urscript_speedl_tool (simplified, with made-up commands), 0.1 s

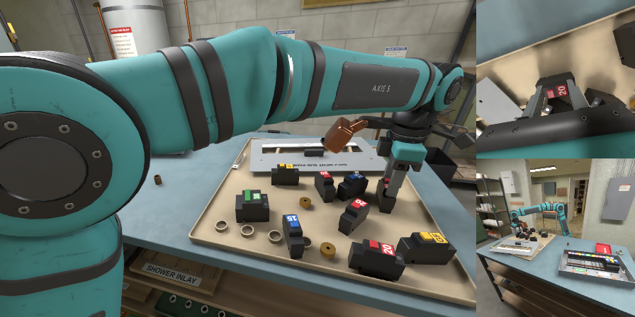R 339 324 415, 0 100 0, -39 0 -92, 44. Base. Camera 1268, -3 49 87, 100 6 0

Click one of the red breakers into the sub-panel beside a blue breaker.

speedl(in_tool([-0.003, -0.005, -0.001, 0.00, 0.00, 0.00]), a=5)
rq_move(176)
set_base([0.000, 0.000, 0.00])
